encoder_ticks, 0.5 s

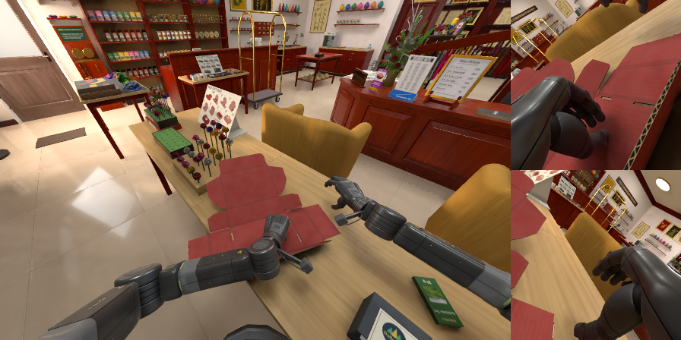R joints 33 62 -48 111 5 -33 64, 546 -279 902, 53 9 -84, 83 15 54, 70, tips 15 4 125, 21 88 125, 4 89 125, -13 89 122, -27 87 110. L joints 38 13 -75 107 -13 -72 64, 433 -86 823, 35 -12 -93, -87 31 -37, 11, tips 15 -34 124, 21 -59 125, 4 -60 125, -12 -60 121, -28 -62 110. Torso joints 298. Base. Head 2 38. Camera 95 0 1399, 77 2 -64, 3 -100 0
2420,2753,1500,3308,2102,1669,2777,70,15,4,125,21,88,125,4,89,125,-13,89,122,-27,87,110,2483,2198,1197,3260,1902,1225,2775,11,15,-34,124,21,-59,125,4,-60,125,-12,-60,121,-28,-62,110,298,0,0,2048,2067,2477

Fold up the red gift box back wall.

2605,2597,1336,3120,2254,1721,2612,55,15,13,125,21,81,125,4,80,125,-13,81,122,-27,83,109,2483,2197,1197,3259,1903,1224,2774,15,15,-29,125,21,-59,125,4,-60,125,-12,-60,121,-28,-62,110,299,0,0,2048,2068,2477
